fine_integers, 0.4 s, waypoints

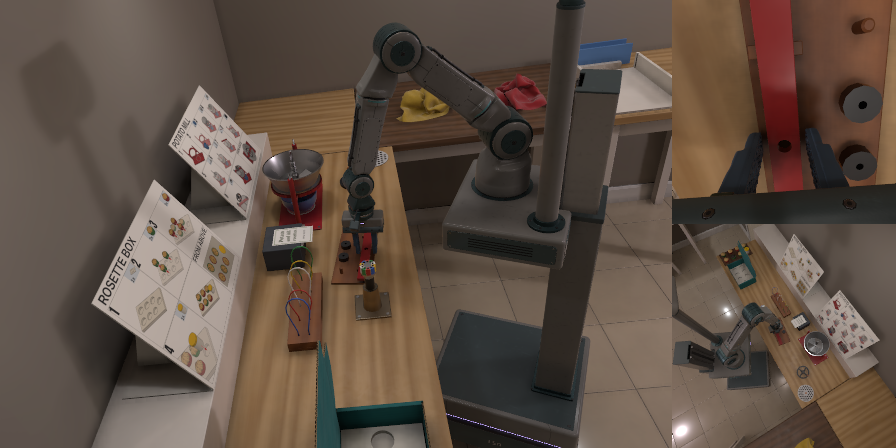R 386 231 25, 0 0 -100, 96 29 0, 37. Base. Camera -164 1330 995, 41 -71 -58, -90 -42 -13
38629,23055,2477,18737,25213,-29,3734,0,0,0

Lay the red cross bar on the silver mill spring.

38624,23083,2653,18737,25212,-31,34,-7,-1,-4
